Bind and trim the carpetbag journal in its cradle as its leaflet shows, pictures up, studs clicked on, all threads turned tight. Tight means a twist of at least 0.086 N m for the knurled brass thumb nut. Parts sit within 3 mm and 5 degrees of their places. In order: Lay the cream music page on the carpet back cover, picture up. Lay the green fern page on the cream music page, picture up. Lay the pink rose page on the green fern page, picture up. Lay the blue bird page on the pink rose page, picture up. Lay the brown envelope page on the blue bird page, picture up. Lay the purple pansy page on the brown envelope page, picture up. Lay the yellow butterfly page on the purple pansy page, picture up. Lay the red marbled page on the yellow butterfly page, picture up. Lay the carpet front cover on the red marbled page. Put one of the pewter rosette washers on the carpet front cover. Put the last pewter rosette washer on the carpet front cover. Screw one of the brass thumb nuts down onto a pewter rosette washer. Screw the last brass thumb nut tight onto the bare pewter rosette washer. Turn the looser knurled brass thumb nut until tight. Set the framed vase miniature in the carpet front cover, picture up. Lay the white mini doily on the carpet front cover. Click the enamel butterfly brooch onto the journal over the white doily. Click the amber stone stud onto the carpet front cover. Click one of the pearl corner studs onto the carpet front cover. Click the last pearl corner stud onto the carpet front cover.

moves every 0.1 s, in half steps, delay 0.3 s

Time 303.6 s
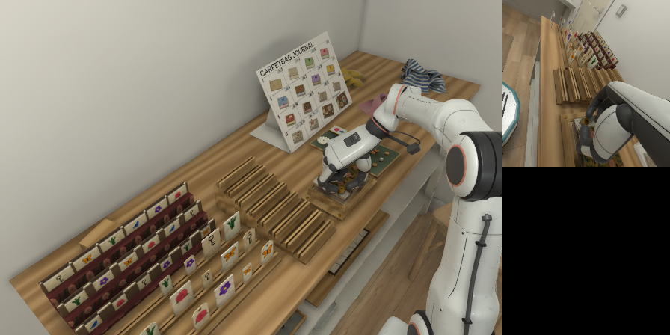C540 R558690450500600502402500480008t524545654i525589657m509561605r486557593l470555584e585594361

R500498498498500500500
hold
hold
Rt500504501i500495500
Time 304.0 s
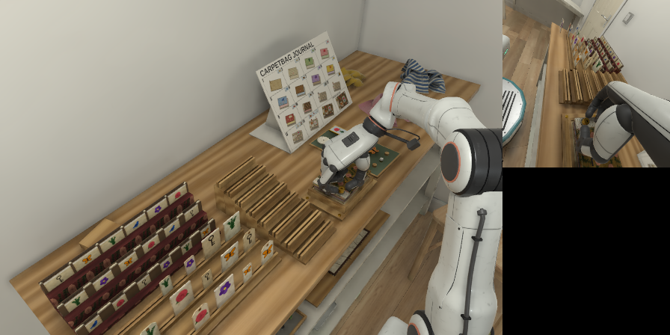C540 R558690450500600500403500475008t524545654i525589657m509561605r486557593l470555584e585595365

hold
R498498498500502500500t500504500i500495500
Rt500503500i500498500
Rt500503500i500500499
R500500500500502500500t500499499i500498498
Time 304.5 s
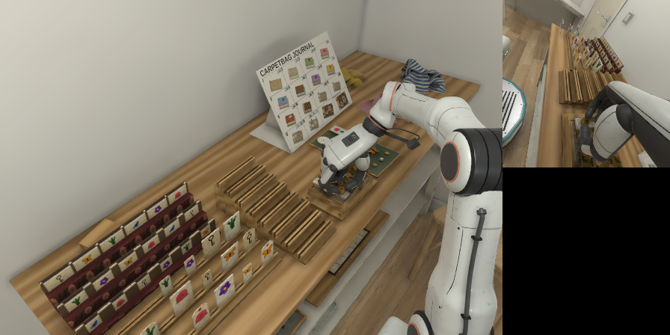C540 R558690450500600500403500474004t524548655i525585657m509561605r486557593l470555584e585595365

R500500500500504500500t501503497i501493497m500501497r500500498l500501498
R500500498500508500500t501507496i502490496m500499495r500500496l501500496
R502498498502524500500t501508496i502490496m500500495r500500496l501501496
R504498498502544500500t501509497i502491496m500500495r500500496l501501496
